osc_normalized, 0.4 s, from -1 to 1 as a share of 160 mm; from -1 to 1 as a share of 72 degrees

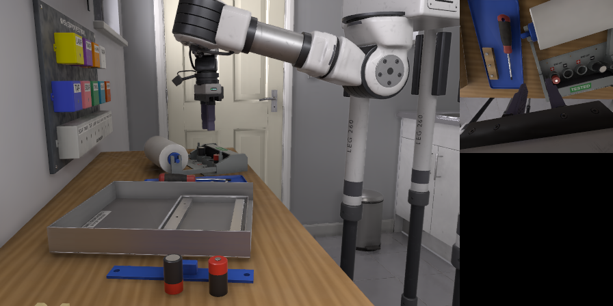R 411 -445 151, -1 1 -100, -9 -100 -1, 37. Base. Camera 861 564 278, -45 -87 -19, -89 46 -1

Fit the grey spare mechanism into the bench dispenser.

[-0.236, -0.523, -0.071, -0.001, -0.003, 0.035, 0.33, 0.000, 0.000, 0.000]
